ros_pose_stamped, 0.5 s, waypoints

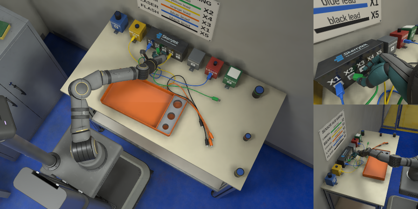R 691 -10 65, 60 53 -60, 58 -80 -12, 15, tips 12 20 104, 13 59 105, 5 37 62. Base. Camera -27 -471 1619, 28 20 -94, 50 -87 -3
pose: {position: {x: 0.6910, y: -0.0105, z: 0.0652}, orientation: {x: -0.858, y: -0.250, z: -0.407, w: 0.189}}
gripper: {position: 0.0148}
thumb: {thumb_x: 0.0124, thumb_y: 0.0203, thumb_z: 0.1043}
index: {index_x: 0.0132, index_y: 0.0587, index_z: 0.1053}
middle: {middle_x: 0.0053, middle_y: 0.0365, middle_z: 0.0622}
base: {forward: 0.0000, left: 0.0000, turn_left: 0.000}

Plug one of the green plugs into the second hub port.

pose: {position: {x: 0.7001, y: -0.0018, z: 0.0443}, orientation: {x: -0.858, y: -0.250, z: -0.407, w: 0.189}}
gripper: {position: 0.0146}
thumb: {thumb_x: 0.0125, thumb_y: 0.0203, thumb_z: 0.1043}
index: {index_x: 0.0131, index_y: 0.0586, index_z: 0.1053}
middle: {middle_x: 0.0053, middle_y: 0.0367, middle_z: 0.0621}
base: {forward: 0.0003, left: -0.0001, turn_left: 0.000}
